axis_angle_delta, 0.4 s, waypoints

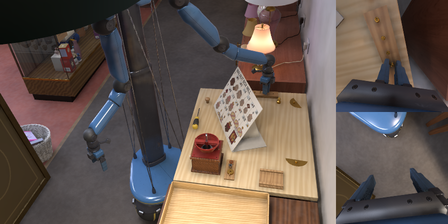R 132 -449 726, 0 0 -100, 98 22 0, 94. L 327 652 835, 0 0 -100, -29 96 0, 18. Base. Camera 1556 -715 2111, -70 37 -61, 53 84 -10

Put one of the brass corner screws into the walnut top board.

right position: 0.0 0.0 0.0
left position: 0.0 0.0 0.0; gripper: 0.0
base: 0.0 0.0 0.0
